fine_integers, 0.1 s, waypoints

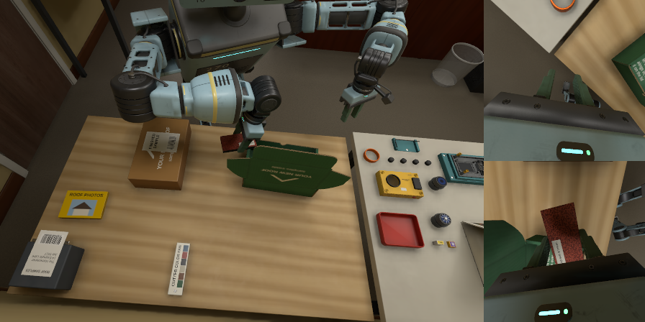R 456 -94 133, -5 -28 -96, -99 17 0, 55. L 487 311 127, 14 1 -99, 8 -100 0, 36. Base. Camera 852 -280 805, -42 22 -88, 37 93 5
45593,-9438,13315,18804,-22218,2695,5543,48691,31104,12738,-31235,-1246,-2175,3591,0,0,0

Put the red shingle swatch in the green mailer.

51911,-234,12434,15031,-24797,2128,4801,48626,31073,12857,-31239,-1052,-2171,3591,-29,-46,6
